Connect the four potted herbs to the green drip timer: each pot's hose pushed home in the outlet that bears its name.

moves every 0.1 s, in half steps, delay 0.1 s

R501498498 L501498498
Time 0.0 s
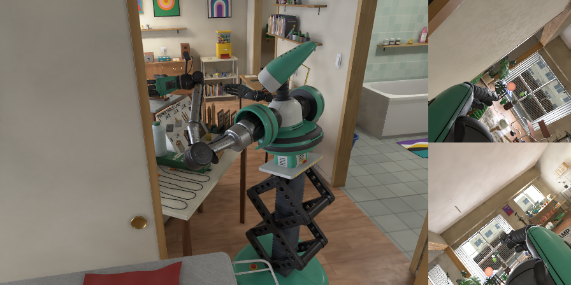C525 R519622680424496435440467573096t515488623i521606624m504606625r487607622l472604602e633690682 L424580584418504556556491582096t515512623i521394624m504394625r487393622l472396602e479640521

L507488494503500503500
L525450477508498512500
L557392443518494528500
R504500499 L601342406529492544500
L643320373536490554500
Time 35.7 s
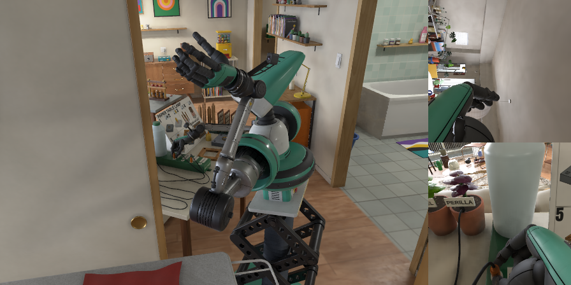C525 R436707655466579449422506562000t509537623i518557624m507545562r490543556l478542551e555665649 L484524435429430505517490598096t515512623i521394624m504394625r487393622l472396602e493623418

hold
R501506502499500498500
R499506502497500497500t511527488i503476488
R498508501495500495500
R499510502495500495500
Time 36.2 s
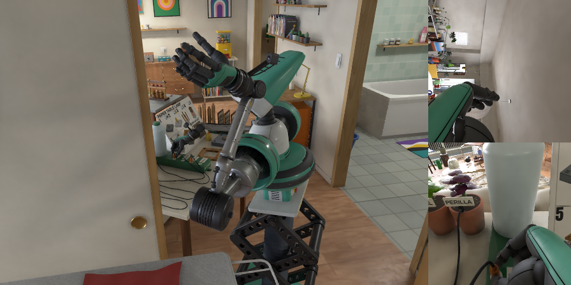C525 R436707656466579448422507562000t512536623i517558624m507545562r490543556l478542551e555665649 L484523435429430505517490598096t515512623i521394624m504394625r487393622l472396602e493623418

R501512502
R502514499
hold
hold
hold
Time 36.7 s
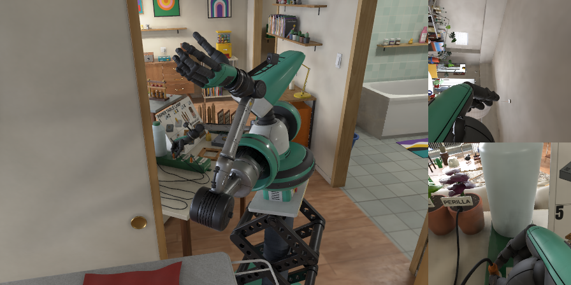C525 R436707656467578447422509562000t514536623i516557624m507545562r490543556l478542551e554665649 L484523435429430505517490598096t515512623i521394624m504394625r487393622l472396602e493623418

R499506498
R499502498t506522491i503482492
R499502498t502508498i501494498
Rt500499500i500501500
R499502498t500499500i500501500
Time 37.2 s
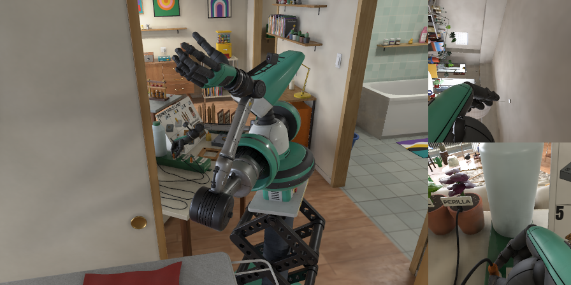C525 R436707656468578447422510562002t514535624i516558624m507545562r490543556l478542551e554665649 L484523436429430505517490598096t515512623i521394624m504394625r487393622l472396602e493623418

Rt500499500i500502500
Rt500498500i500502500
Rt501493499i500506500m500500502r500499501l500499501
Rt501491500i499508501m500497504r500499502l500500503
Rt501494501i499505501m500500507r500498506l501498505
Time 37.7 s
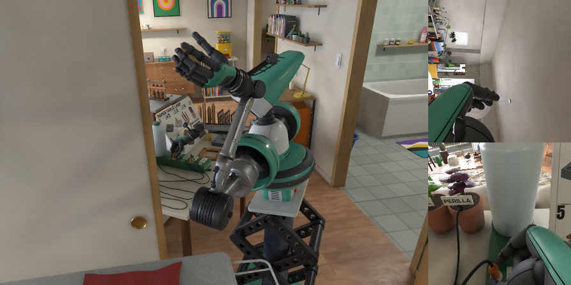C525 R436707656468578447422510562010t514529623i516564624m507544563r490543556l478541552e553665649 L484523436429430505517490598096t515512623i521394624m504394625r487393622l472396602e493623418

Ri499502501m500501507r500499504l500499503
Ri500501500m500500503r500499506l501498503
R502496499503500503500t500501500m500500502r500499505l501499503
R501494498508500508500m500500502r500499503l501499503
R503492497511500509500r500500502
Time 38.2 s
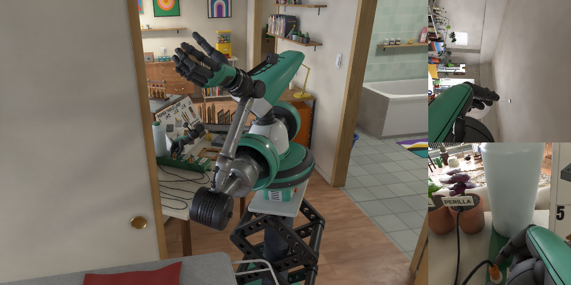C525 R436707656466579448422508562016t515525625i515568625m507544570r490540565l479539558e554665649 L483523436429430505517490598096t515512623i521394624m504394625r487393622l472396602e493623418

R503492497508500508500m500500502r500500501l500500501
R501494498505500505500m499500502
R499498498l500500501
Rm500500502
Rm500500501
hold
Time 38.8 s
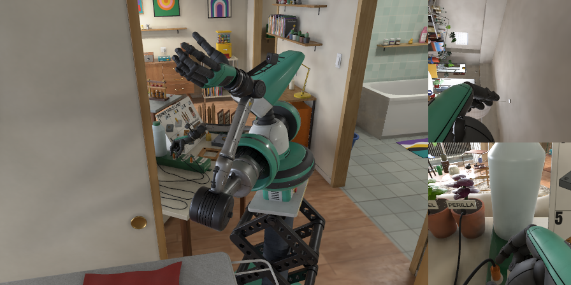C525 R436706655463580453422500562016t515525624i515568625m506543574r490540566l479539560e557665649 L483523436429430505517490598096t515512623i521394624m504394625r487393622l472396602e493623418

R500498500502500499500
R499498498503500497500
R499498498503500495500
R499500496503500495500
hold
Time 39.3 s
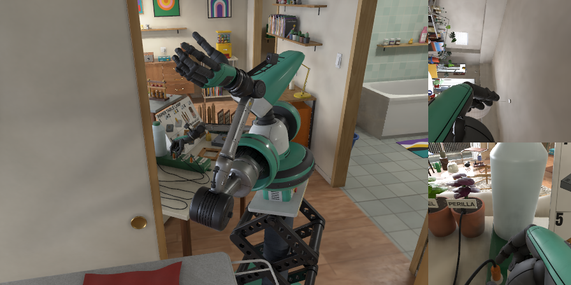C525 R436706655465582454422501562016t515525624i515568625m506543574r490540566l479539560e556665649 L484523436429430505517490598096t515512623i521394624m504394625r487393622l472396602e493623418

R500500500502500499500
hold
R500498500t500505500i499496500
hold
Rt500505500i500496500
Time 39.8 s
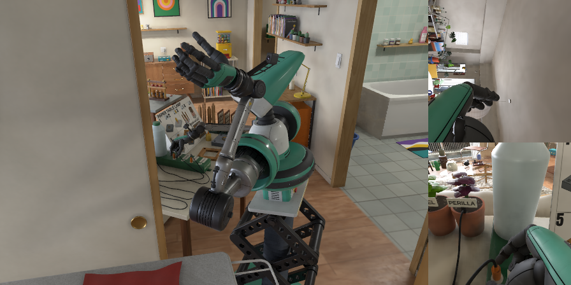C525 R436706655465582455422501562012t515528624i515567625m506543574r490540566l479539560e556665649 L484523436429430505517490598096t515512623i521394624m504394625r487393622l472396602e493623418

Rt500504500i501495500
Rt500504500
R500500500t500504500i500495500
Rt500505500i500495500
Rt500503500i500495500
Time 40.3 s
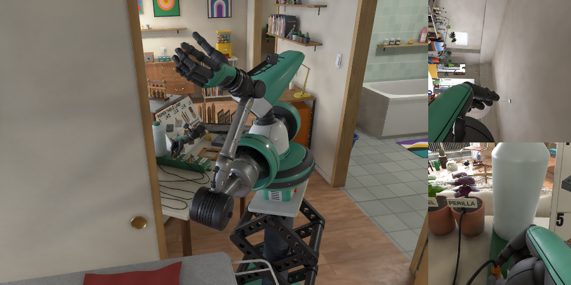C525 R436706655465582455422501562003t515534625i516561626m506543574r490540566l479539560e556665649 L484523436429430505517490598096t515512623i521394624m504394625r487393622l472396602e493623418

Rt500505498i501496498
Rt501510496i502491496m500500497r500500497l501501498
Rt501515495i502487495
Rm500500497r500500497l501500497
Rm500500497r500500497l500500497
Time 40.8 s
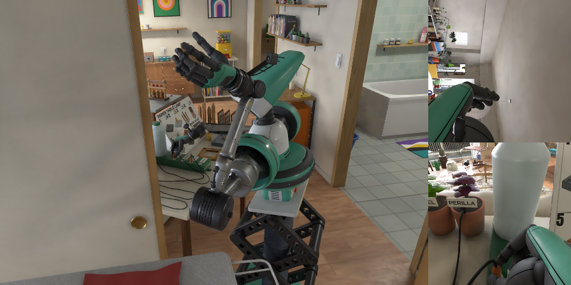C525 R436706655465582455422501562001t515536624i516559625m506544572r490540563l479540558e556665649 L483523436429430505517490598096t515512623i521394624m504394625r487393622l472396602e493623418

Rm500500497r500500497
Rm500500497r500500497l500500498
Rm500500497r500500497l500501498
hold
Rm500500497r500501498l500501498
hold
R500500500499500502500t503521492i504479492m500500497l500501498e503494503
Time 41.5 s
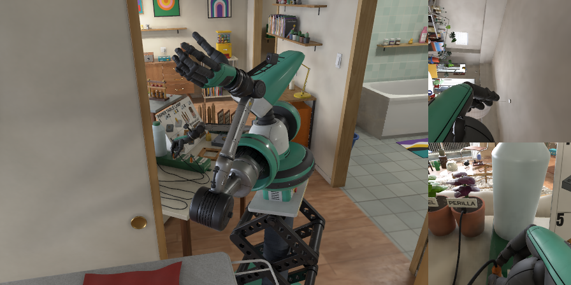C525 R436706655465582455422501562001t515536624i516559625m506544566r490541558l478541553e556665649 L484523436429430505517490598096t515512623i521394624m504394625r487393622l472396602e493623418

R502502501497500503500t503528487i505473487m500501498r499501499
R503502503495500504500t503528487i504472486
R502504501497500505500t503526489i503474488m500501499r500501499
R502506501499500502500t503518494i502482493r500501499
R502508499498500501500t503514495i502485494m500500499
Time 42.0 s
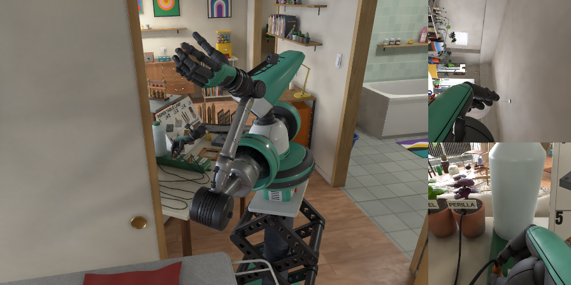C525 R436706655462580453422499562000t515537624i516558625m506545563r490542556l478542551e557664650 L484523436429430505517490598096t515512623i521394624m504394625r487393622l472396602e493623418

R500508500t503518494i503482493r500501499
Rt502521492i502479491
Rt502524490i502476489
Rt502527488i501473487
R500504500t503529486i501471485
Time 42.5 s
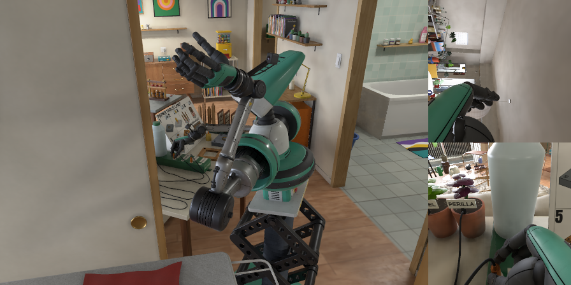C525 R436706655462579452422500562000t516537624i520558625m506545562r490543556l478542551e557665650 L484523436429430505517490598096t515512623i521394624m504394625r487393622l472396602e493623418

R500506500499500498500
R501510502497500497500
R501512504495500495500i505472486
R501516504495500495500
R502520501
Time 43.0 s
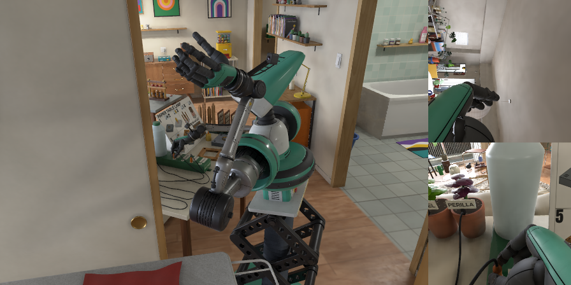C525 R436706655463578450422502562000t516537624i516558625m506545562r490543556l478542551e556665649 L484524435429430505517490598096t515512623i521394624m504394625r487393622l472396602e493623418

R502524501499500498500
R502528499
R504530499499500498500
R504532499501500498500
R504534499
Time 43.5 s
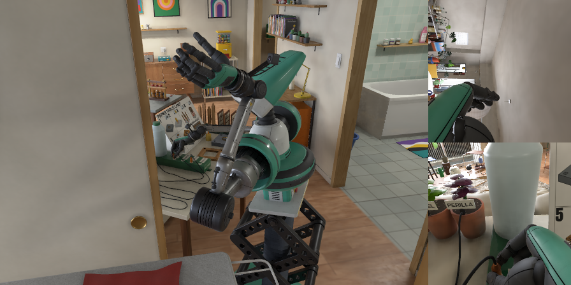C525 R435707655461577450422501562000t519537624i517558625m506545562r490543556l478542551e556665649 L484524435429430505517490598096t515512623i521394624m504394625r487393622l472396602e493623418

R504534499
hold
hold
hold
R504530501
R506530500500500500500
